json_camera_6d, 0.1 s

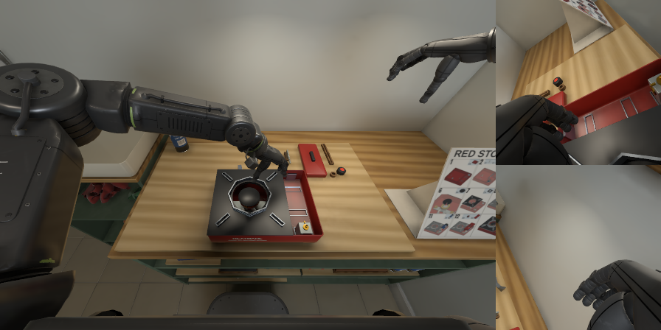R 358 -184 378, -16 44 88, -50 -80 31, 71, tips 6 -12 102, 17 71 105, 3 73 105, -11 77 102, -23 76 91. L 66 34 497, -6 73 68, -95 17 -26, 81, tips 13 10 103, 17 -89 104, 3 -89 106, -11 -84 104, -24 -80 90. Base. Head 0 48. Camera 566, 0 -67 -74
{"right": {"position": [0.358, -0.184, 0.378], "rotation": [-0.848, 0.394, -0.354, -0.505, -0.804, 0.313], "gripper": 0.071, "thumb": [0.006, -0.012, 0.102], "index": [0.017, 0.071, 0.105], "middle": [0.003, 0.073, 0.105], "ring": [-0.011, 0.077, 0.102], "little": [-0.023, 0.076, 0.091]}, "left": {"position": [0.066, 0.034, 0.497], "rotation": [0.310, 0.662, -0.682, -0.949, 0.173, -0.263], "gripper": 0.081, "thumb": [0.013, 0.010, 0.103], "index": [0.017, -0.089, 0.104], "middle": [0.003, -0.089, 0.106], "ring": [-0.011, -0.084, 0.104], "little": [-0.024, -0.080, 0.090]}, "base": [0.000, 0.000, 0.000], "head": [-0.001, 0.836]}

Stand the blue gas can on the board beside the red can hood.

{"right": {"position": [0.358, -0.184, 0.378], "rotation": [-0.848, 0.395, -0.354, -0.505, -0.804, 0.313], "gripper": 0.071, "thumb": [0.006, -0.012, 0.102], "index": [0.017, 0.071, 0.105], "middle": [0.003, 0.074, 0.105], "ring": [-0.011, 0.077, 0.103], "little": [-0.023, 0.075, 0.092]}, "left": {"position": [0.066, 0.034, 0.497], "rotation": [0.310, 0.662, -0.682, -0.949, 0.173, -0.263], "gripper": 0.081, "thumb": [0.013, 0.010, 0.103], "index": [0.017, -0.089, 0.104], "middle": [0.003, -0.090, 0.106], "ring": [-0.010, -0.090, 0.102], "little": [-0.024, -0.088, 0.086]}, "base": [0.000, 0.000, 0.000], "head": [-0.001, 0.836]}
